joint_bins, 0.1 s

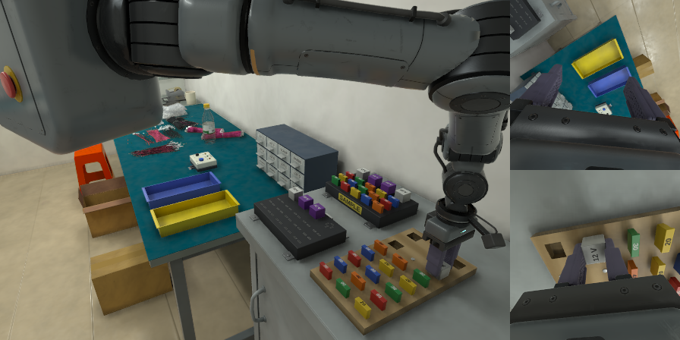R joints 81 65 -119 75 -53 5 38, 437 -541 44, 0 0 -100, -91 42 0, 31. L joints 149 41 -121 139 -65 36 -152, 320 184 415, 0 0 -100, -42 91 0, 94. Torso joints 724. Base. Camera -226 -577 550, 69 57 -44, 62 -78 -3

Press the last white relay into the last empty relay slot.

130 129 128 129 127 128 128 0 128 128 128 128 128 128 128 255 128 128 128 128
